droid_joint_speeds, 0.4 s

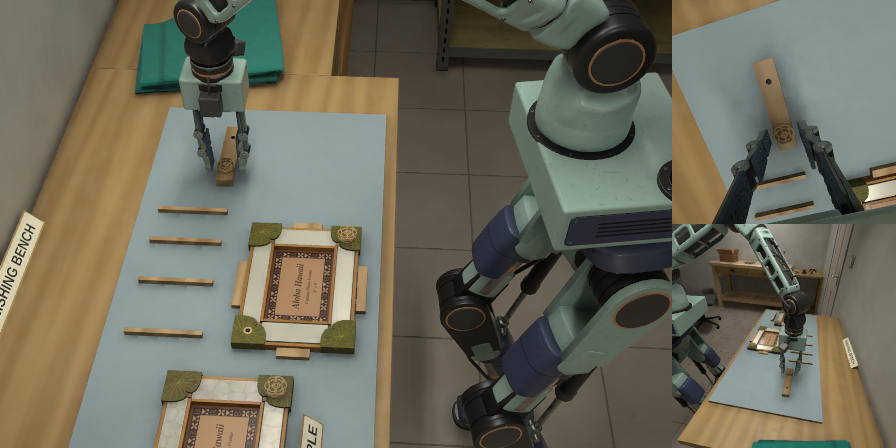R joints -1 53 -28 91 33 44 59, 548 -170 53, 0 0 -100, -99 17 0, 43. Torso joints 394. Base. Camera 457 893 1037, -6 -67 -74, -100 10 -1

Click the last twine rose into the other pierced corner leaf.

[0.00, 0.00, 0.00, 0.00, 0.00, 0.00, 0.00, 0.86, 0.000, 0.000, 0.000, 0.000]
